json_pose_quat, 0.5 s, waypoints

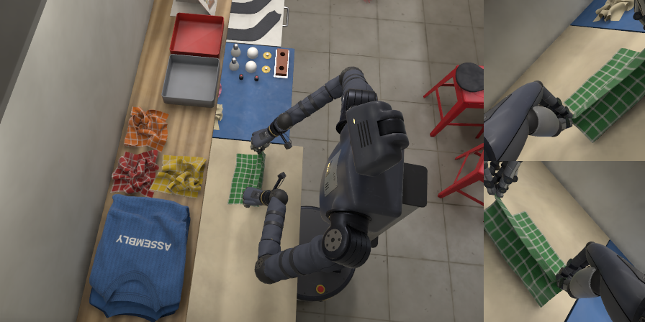R 368 -273 100, 1 5 -100, 90 44 3, 0, tips 13 42 124, 21 51 126, 4 51 126, -13 47 122, -28 49 109. L 360 -44 99, 2 -4 -100, -98 18 -3, 0, tips 14 -41 125, 20 -51 126, 3 -50 125, -12 -47 122, -28 -49 110. Base. Camera 323 505 1784, 6 -39 -92, -98 -19 1
{"right": {"position": [0.368, -0.273, 0.100], "rotation": [0.010, -0.527, -0.850, -0.022], "gripper": 0.000, "thumb": [0.013, 0.042, 0.124], "index": [0.021, 0.051, 0.126], "middle": [0.004, 0.051, 0.126], "ring": [-0.013, 0.047, 0.122], "little": [-0.028, 0.049, 0.109]}, "left": {"position": [0.360, -0.044, 0.099], "rotation": [0.006, 0.640, -0.768, 0.024], "gripper": 0.000, "thumb": [0.014, -0.041, 0.125], "index": [0.020, -0.051, 0.126], "middle": [0.003, -0.050, 0.125], "ring": [-0.012, -0.047, 0.122], "little": [-0.028, -0.049, 0.110]}, "base": [0.000, 0.000, 0.000]}

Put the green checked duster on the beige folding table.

{"right": {"position": [0.418, -0.271, 0.067], "rotation": [0.094, -0.525, -0.842, 0.080], "thumb": [0.018, 0.065, 0.115], "index": [0.019, 0.036, 0.120], "middle": [0.004, 0.044, 0.122]}, "left": {"position": [0.416, -0.041, 0.066], "rotation": [0.105, 0.639, -0.759, -0.068], "thumb": [0.018, -0.066, 0.115], "index": [0.019, -0.036, 0.120], "middle": [0.004, -0.045, 0.123], "ring": [-0.012, -0.048, 0.122]}}
